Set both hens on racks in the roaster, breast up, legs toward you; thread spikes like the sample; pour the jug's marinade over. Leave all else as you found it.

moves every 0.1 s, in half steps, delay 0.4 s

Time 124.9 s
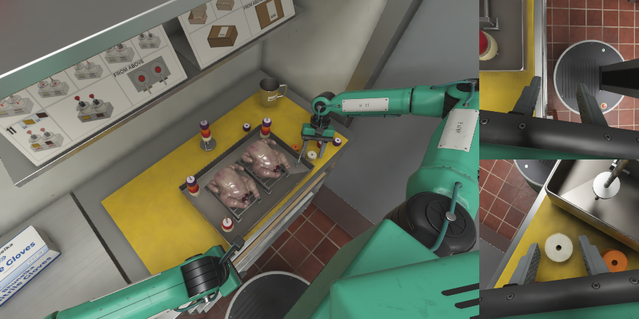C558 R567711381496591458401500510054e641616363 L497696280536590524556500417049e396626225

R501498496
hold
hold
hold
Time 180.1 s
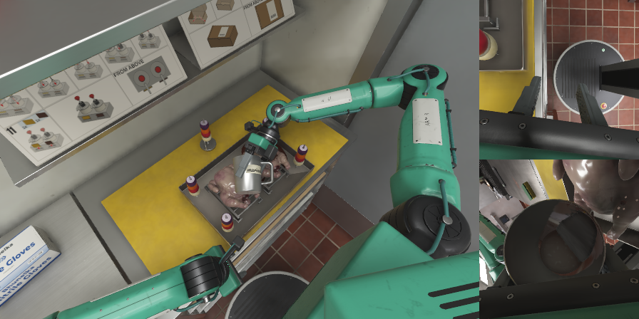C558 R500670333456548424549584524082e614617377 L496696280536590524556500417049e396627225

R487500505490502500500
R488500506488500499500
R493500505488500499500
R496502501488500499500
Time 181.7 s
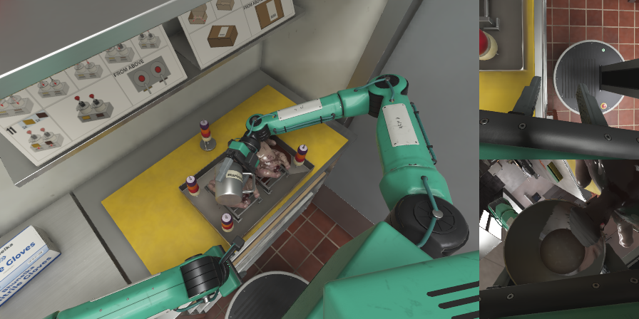C558 R488670328456518412550586493082e600628380 L496696280536590524556500417049e396627225

R504494501490500500500
R502498498496500499500
hold
hold
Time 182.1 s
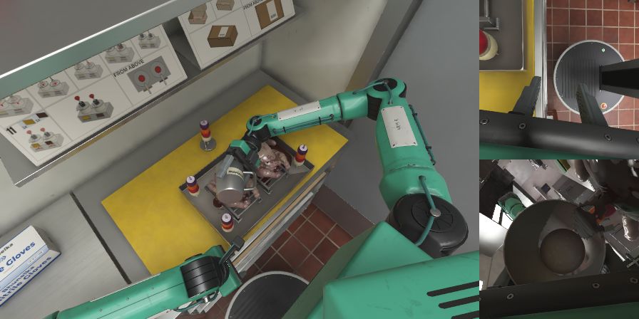C558 R489668329457508410552584483082e601631380 L496696280536590524556500417049e396627225

hold
R501496496
hold
hold
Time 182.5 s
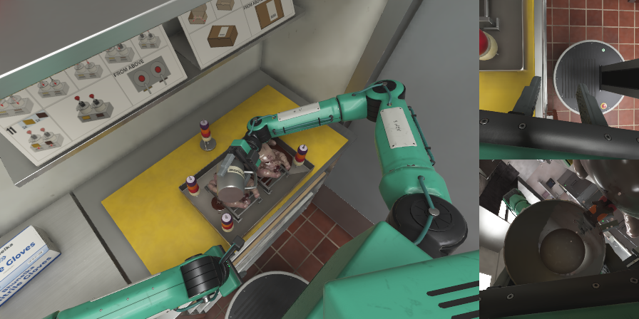C558 R490668329457504410551583479082e601632379 L496696280536590524556500417049e396627225

hold
hold
hold
hold
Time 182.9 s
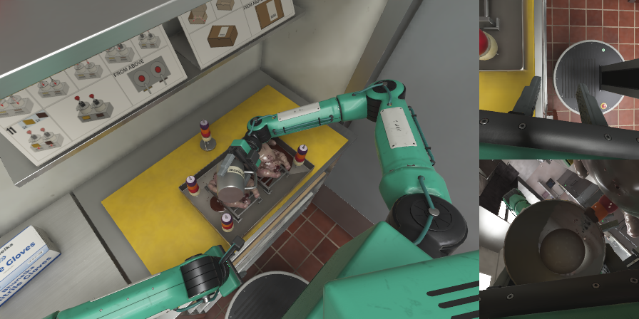C558 R490668329457504410552583479082e601632379 L496696280536590524556500417049e396627225

hold
hold
hold
hold
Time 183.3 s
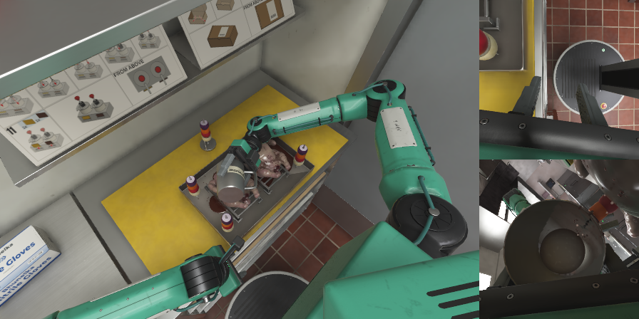C558 R490668329457504410551583479082e601632379 L496696280536590524556500417049e396627225

R502506490516500502500
R502512482534500502500
R501510476551500503500
R502504474561500504500
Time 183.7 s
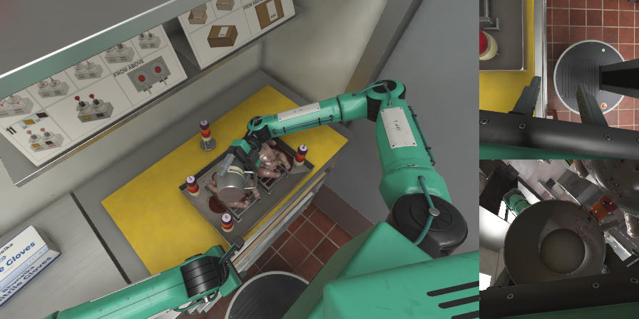C558 R490668329457504410551583479082e601632379 L496696280536590524556500417049e396627225

R503494478567500505500e499420506
R502484484569500503500e491408502
R501482488569500503500e486402499
R503484495565500504500
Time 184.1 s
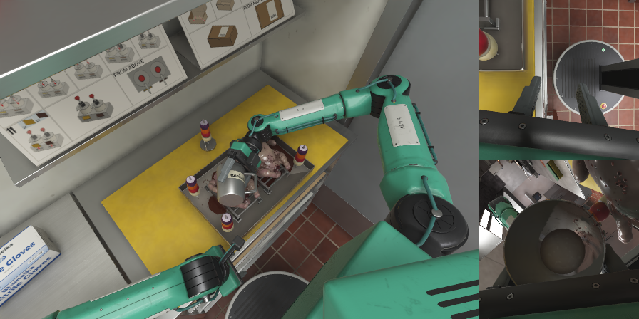C558 R490670326456523413550586498082e602627380 L496696280536590524556500417049e396627225

R518488512545500502500
R536490531523500499500
R559490555515502497500
R576488571515502497500
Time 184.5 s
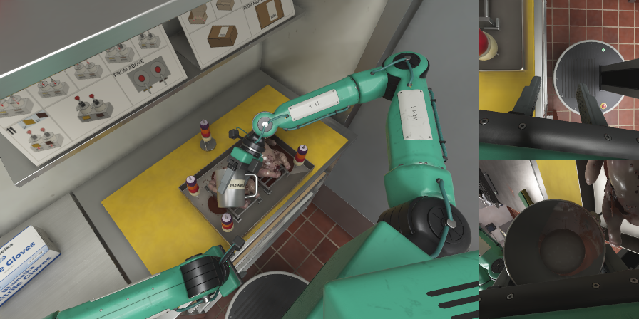C558 R490668323455561435548578540082e602608380 L496696280536590524556500417049e396627225

R583486576517502498500
R583486578519502498500e595518460
R580486582519502496500
R575486585519502496500
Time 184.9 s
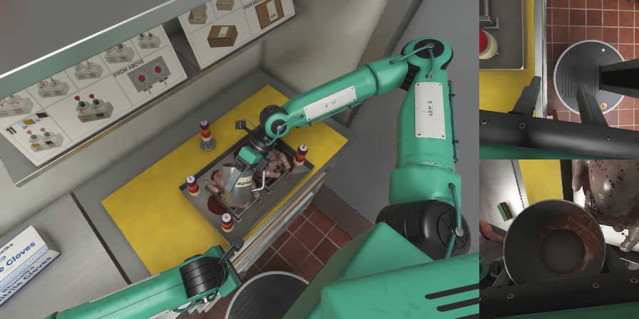C558 R497666330454575452548566558082e610601377 L496696280536590524556500417049e396627225

R570486590521502499500
R567484595521500499500
R562484598523500499500
R555484603523500499500
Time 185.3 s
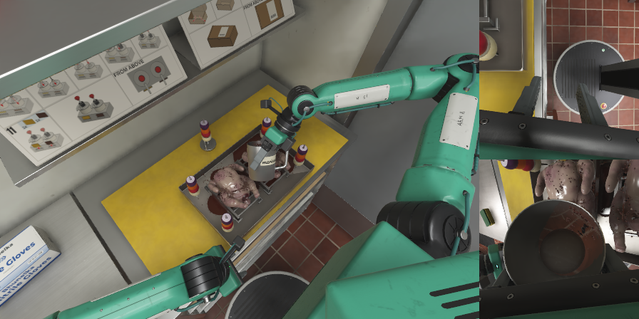C558 R515664347455581463550557565082e632605368 L497696280536590524556500417049e396627225

R543488606523500499500
R534490612525500499500
R523496616524500501500
R513504616524498501500
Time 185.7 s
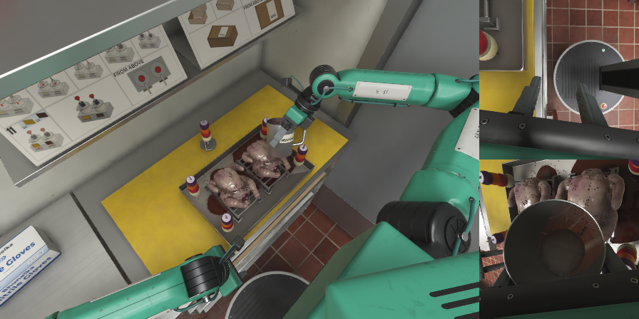C558 R529661367455586477551546573082e645613360 L497696280536590524556500417049e396627225

R503520613524498501500e473480519
R496532608522498503500e468478523
R491544605522498503500e461480528
R488556600520498502500
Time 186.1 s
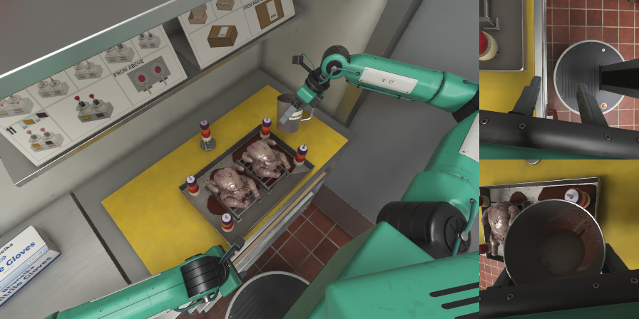C558 R536660391455589491551534579082e647614358 L496696280536590524556500417049e396627225

R483562594520498502500
R479564592520498502500
R478564589518498502500
R476562589518498502500
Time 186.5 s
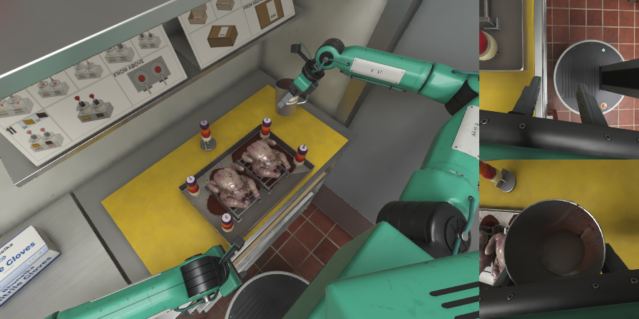C558 R536667415453588504549522585082e641610363 L496696280536590524556500417049e396627225

R472562588518498504500
R472560586518496504500
R478548569516496504500
R483534547512498503500
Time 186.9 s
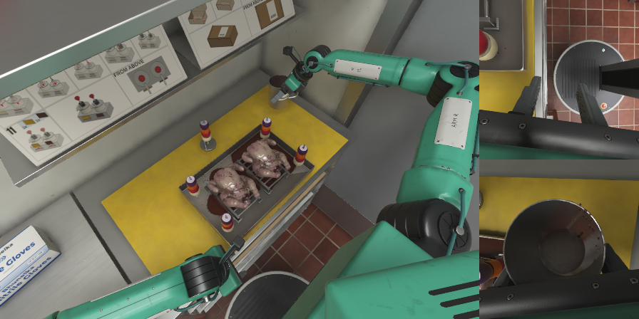C558 R532681435452586515547511588082e629609370 L496696280536590524556500417049e396627225

R491524523
R497522505
R498522498
R499522496502500500526
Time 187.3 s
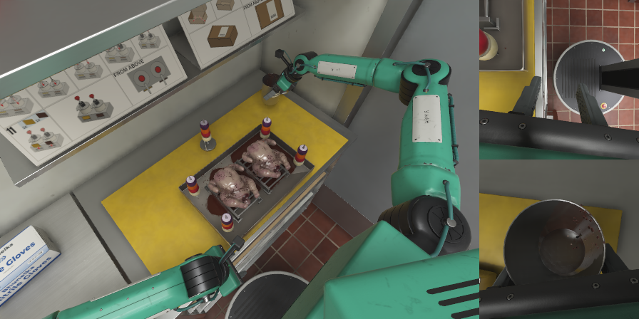C558 R527694453449583523544503590082e615614377 L496696280536590524556500417049e396627225

R499514496
hold
R501498496
hold
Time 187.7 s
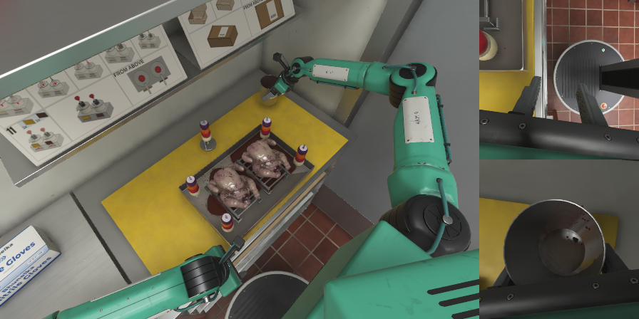C558 R526700457449582525544501590082e611617378 L497696280536590524556500417049e396627225

hold
hold
hold
hold
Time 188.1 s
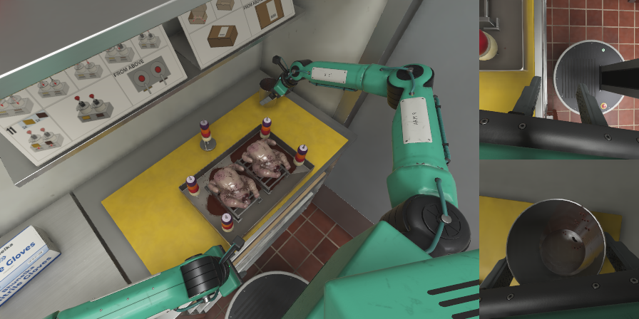C558 R526702456448582525544500590108e611618378 L496696280536590524556500417049e396627225

hold
R510480492
R522462486
R536440477
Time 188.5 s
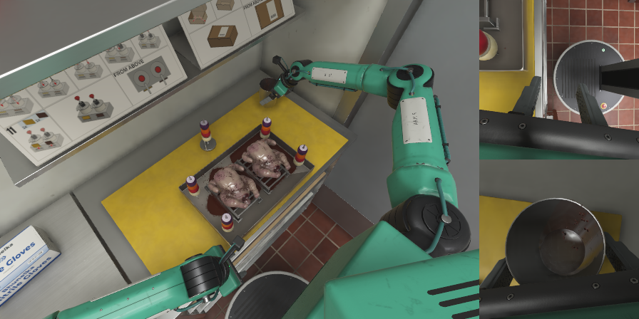C558 R526702456449582525544500590108e611618378 L496696280536590524556500417049e396627225

R546426469
R550420460498500500500
R548426453
R538442459
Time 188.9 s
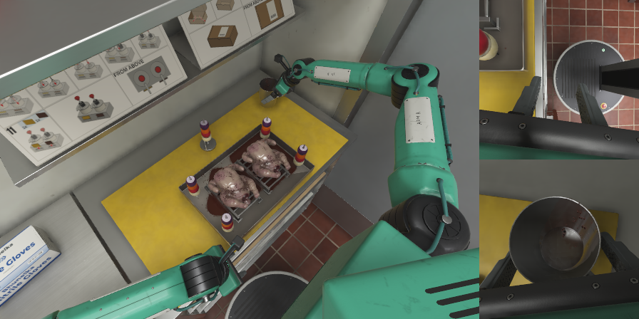C558 R528699456449582525544500590108e614617377 L496696280536590524556500417049e396627225

R526460469
R512478484
hold
hold
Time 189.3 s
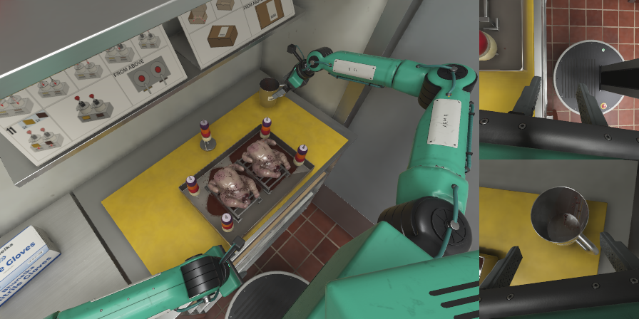C558 R538683448449582525544500590108e630612370 L497696280536590524556500417049e396627225

hold
hold
hold
hold
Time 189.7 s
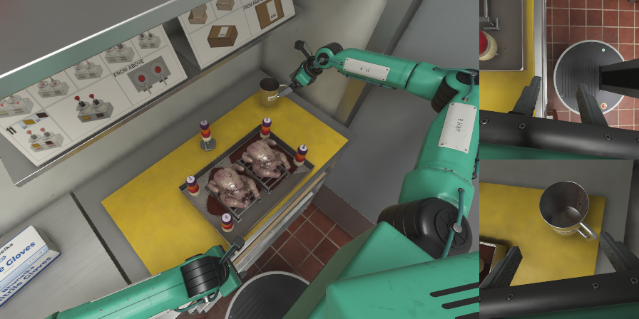C558 R542678445449582525544500590108e635613367 L496696280536590524556500417049e396627225

hold
hold
hold
hold
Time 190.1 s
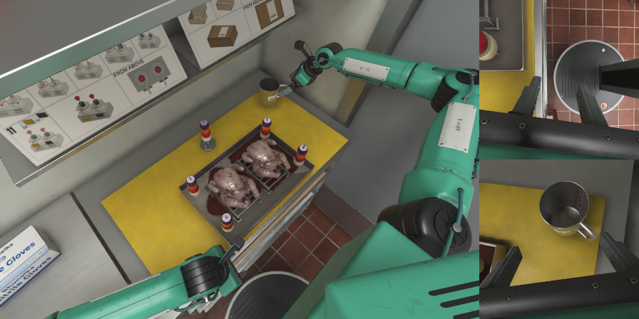C558 R542678445449582525544501590108e635613367 L496696280536590524556500417049e396627225

hold
hold
hold
hold
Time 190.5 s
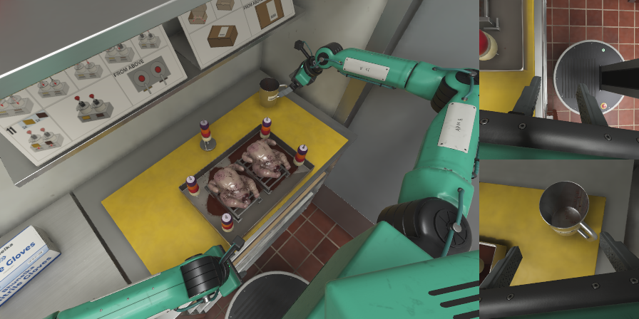C558 R542678445449582525544501590108e635613367 L496696280536590524556500417049e396627225

hold
hold
hold
hold
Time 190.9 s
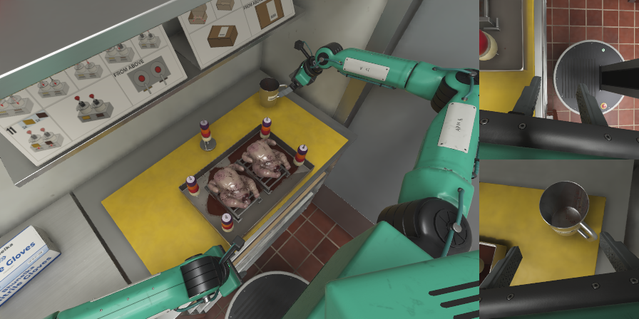C558 R542678445449582525544501590108e635613367 L496696280536590524556500417049e396627225

hold
hold
hold
hold
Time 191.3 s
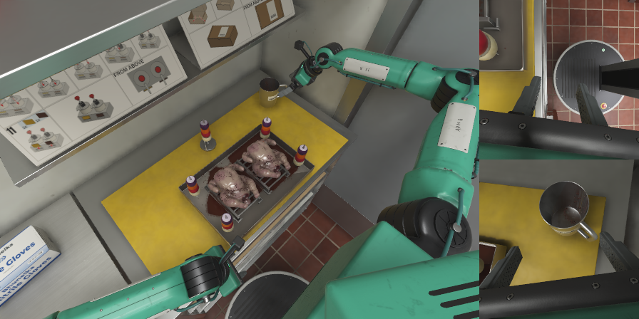C558 R542678445449582525544501590108e635613367 L496696280536590524556500417049e396627225

hold
hold
hold
hold
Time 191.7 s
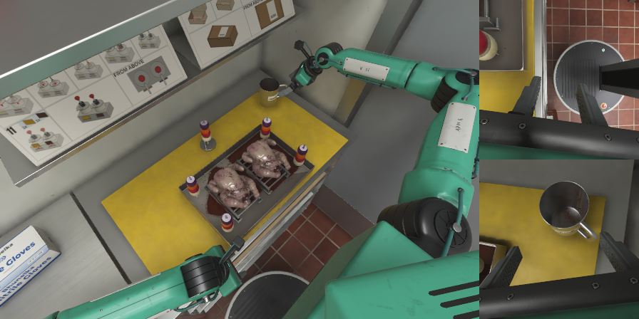C558 R542678445449582525544501590108e635613367 L496696280536590524556500417049e396627225

done
